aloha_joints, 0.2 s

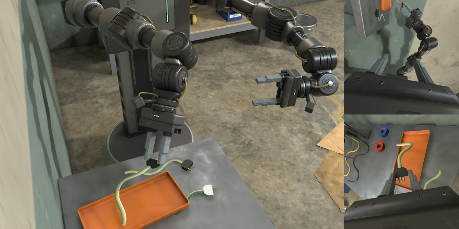R joints 104 -15 -144 18 -71 20 10, 796 -189 132, 50 -40 -77, -81 -54 -24, 34. L joints 86 27 -90 37 -47 91 -53, 665 185 152, -17 -98 2, -2 3 100, 70. Torso joints 588. Camera 1428 -352 809, -73 25 -64, 34 94 -2
[1.495, 0.475, -1.571, 0.640, -0.822, 1.583, -0.924, 0.64, 1.811, -0.262, -2.512, 0.317, -1.234, 0.356, 0.169, 0.31, 0.588]

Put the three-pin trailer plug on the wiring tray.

[1.496, 0.475, -1.570, 0.642, -0.824, 1.581, -0.924, 0.64, 1.826, -0.144, -2.120, 0.448, -1.289, -0.054, 0.111, 0.00, 0.587]
